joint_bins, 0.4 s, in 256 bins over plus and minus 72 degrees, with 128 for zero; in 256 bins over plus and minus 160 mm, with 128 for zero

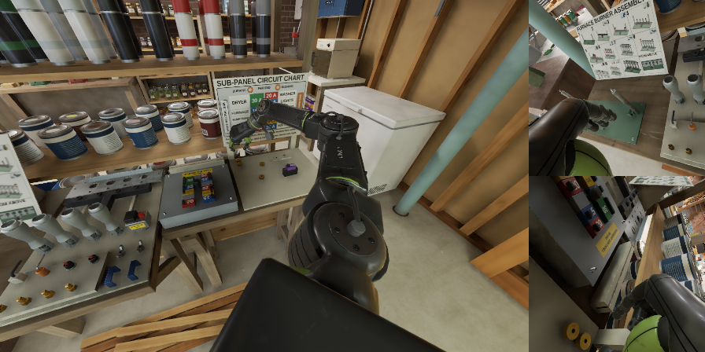R joints 103 83 -107 62 127 -55 -87, 490 -617 944, 31 -25 -92, 68 74 3, 20, tips 15 22 124, 15 71 125, 7 43 74, -10 40 66, -21 39 59. L joints 101 30 -68 84 67 -96 49, 574 137 1146, 0 0 -100, -100 0 0, 96, tips 15 12 123, 21 -106 124, 4 -106 125, -13 -107 122, -28 -104 102. Torso joints 377. Base. Head -61 40. Camera 63 -77 1356, 37 -67 -64, -88 -48 0

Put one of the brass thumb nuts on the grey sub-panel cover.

121 125 128 123 135 132 121 54 128 128 128 128 128 128 128 128 128 128 128 128 128 128 128 128 128 128 128 128 128 128 255 128 128 128 128 128 128 128 128 128 128 128 128 128 128 128 128 128 128 128 128 128
